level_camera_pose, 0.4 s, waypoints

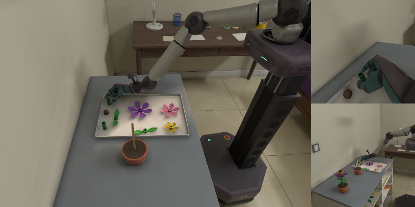R -230 701 793, -68 55 -48, -58 0 82, 18, tips 15 24 124, 15 70 126, 6 43 74, -10 40 66, -21 39 60. Base. Camera 1533, 2 68 74, 100 -2 0
R442675448432555452442500582018t500500500i500500500m500500500r500500500l500500500 B500500500

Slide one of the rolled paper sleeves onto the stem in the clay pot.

R442675448432555452442500582009t500506500i500494500r500500501
